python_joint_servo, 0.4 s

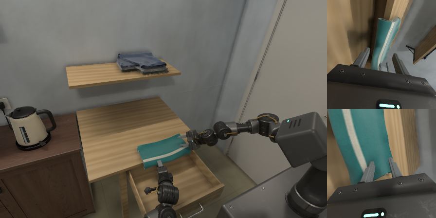R joints 81 33 -101 99 -24 -35 -147, 674 -102 851, 70 39 -60, 65 2 76, 40. L joints 40 32 -87 124 58 -60 -65, 543 108 844, 89 -27 -36, 38 0 93, 65. Torso joints 659. Base. Camera 6 422 1623, 73 -41 -54, -45 -89 7
right.servo_j([1.418, 0.568, -1.768, 1.725, -0.415, -0.607, -2.573])
right.gripper.move(0.040)
left.servo_j([0.692, 0.562, -1.527, 2.168, 1.020, -1.052, -1.136])
left.gripper.move(0.065)
torso.move(0.659)
base.move(0.000, 0.000, 0.000)

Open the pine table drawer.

right.servo_j([1.418, 0.567, -1.768, 1.723, -0.414, -0.605, -2.574])
left.servo_j([0.721, 0.532, -1.523, 2.107, 0.946, -1.114, -1.036])
